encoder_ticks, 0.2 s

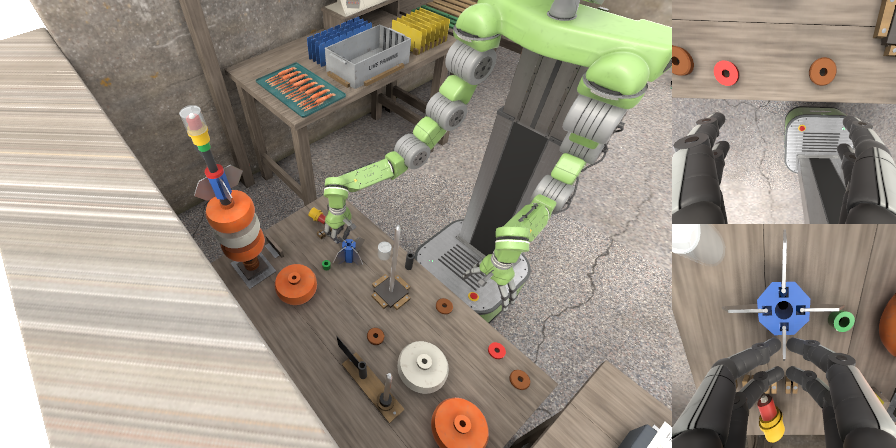R joints 8 22 14 58 142 115 131, 579 -271 85, 1 -1 -100, 100 4 1, 5, tips 19 -10 146, 18 11 147, -18 10 145, -18 -8 146. L joints 8 -33 58 85 55 -141 137, 390 243 158, 0 0 -100, 0 -100 0, 126, tips 18 74 147, 18 -74 147, -18 -74 147, -18 74 147. Torso joints 633. Base. Camera 1093 457 1235, -36 -52 -77, -78 62 -6
2142,2299,2209,2712,3662,3353,3544,5,19,-10,146,18,11,147,-18,10,145,-18,-8,146,2144,1671,2709,3012,2674,439,3602,126,18,74,147,18,-74,147,-18,-74,147,-18,74,147,633,0,0,2048

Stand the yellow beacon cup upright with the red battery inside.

2148,2273,2251,2744,3612,3414,3496,30,19,-25,146,18,25,147,-18,26,146,-18,-24,147,2144,1670,2710,3013,2674,439,3602,126,18,74,147,18,-74,147,-18,-74,147,-18,74,147,633,0,0,2048
